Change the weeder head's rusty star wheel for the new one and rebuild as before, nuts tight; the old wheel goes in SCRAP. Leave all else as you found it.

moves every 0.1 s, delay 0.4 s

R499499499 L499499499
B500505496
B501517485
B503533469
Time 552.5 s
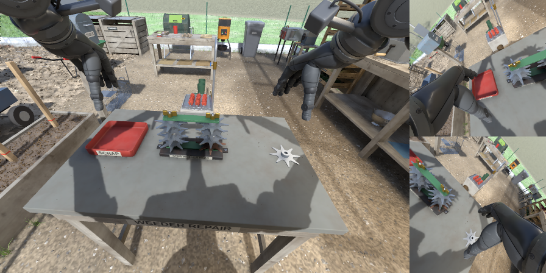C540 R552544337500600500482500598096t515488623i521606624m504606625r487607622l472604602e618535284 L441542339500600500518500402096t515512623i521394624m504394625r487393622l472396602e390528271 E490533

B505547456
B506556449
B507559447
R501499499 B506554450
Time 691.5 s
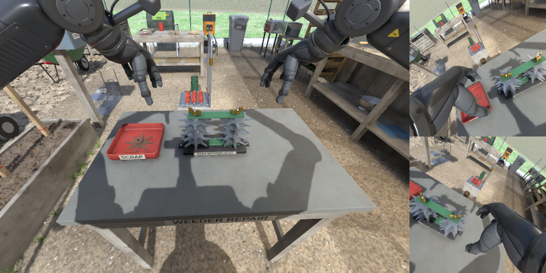C541 R549546354480598499491500600080t515499624i524595626m506594625r490540566l479540559e612532283 L464544347518598501503501400081t515501624i523405626m506405625r490460566l478461559e395533286 E497534

hold
hold
hold
hold
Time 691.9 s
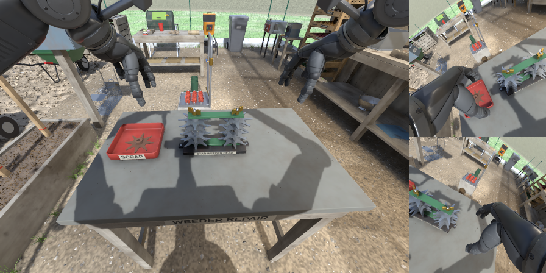C541 R557543349482598499495500600081t515499624i524595626m506594625r490540566l479540559e618532276 L462543345517599501505500400082t515502624i523405626m506405625r490460566l478461559e393532284 E497534

hold
L500498498
hold
hold
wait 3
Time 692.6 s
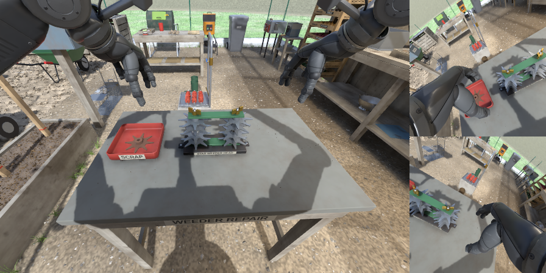C541 R557543349483598499495500600081t515499624i524595626m506594625r490540566l479540559e618532276 L462543344517599501505500400082t515502624i523405626m506405625r490460566l478461559e393532284 E497534

hold
hold
hold
hold
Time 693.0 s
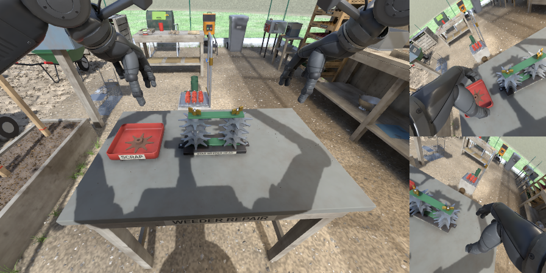C541 R557543349483598499495500600081t515499624i524595626m506594625r490540566l479540559e618532276 L462543344517599501504500400082t515502624i523405626m506405625r490460566l478461559e393532284 E497534

hold
hold
hold
hold
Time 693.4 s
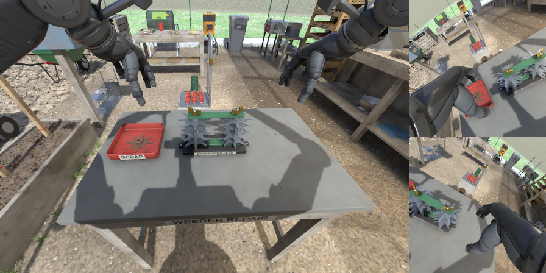C541 R557543349483598499495500600081t515499624i524595626m506594625r490540566l479540559e618532276 L462543344517599501504500400082t515502624i523405626m506405625r490460566l478461559e393532284 E497534

done
